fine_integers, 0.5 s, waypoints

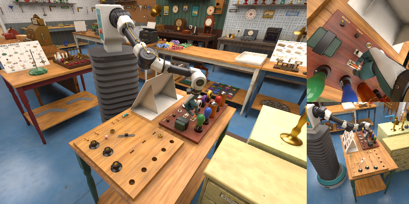R 277 -678 37, 23 -46 -86, -32 79 -52, 8, tips 15 31 124, 15 63 125, 7 44 72, -10 40 65, -22 40 57. Base. Camera -312 -1276 597, 39 76 -51, 90 -45 1
27698,-67786,3705,-5685,28396,-7787,773,1500,3058,12420,1527,6262,12506,655,4401,7164,-996,3999,6500,-2191,3952,5714,0,0,0

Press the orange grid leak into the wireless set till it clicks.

27686,-67768,3702,-5683,28395,-7782,0,1515,3929,12425,1671,5487,12521,651,4342,7442,-1001,4011,6603,-2118,3896,5955,-1,2,-1
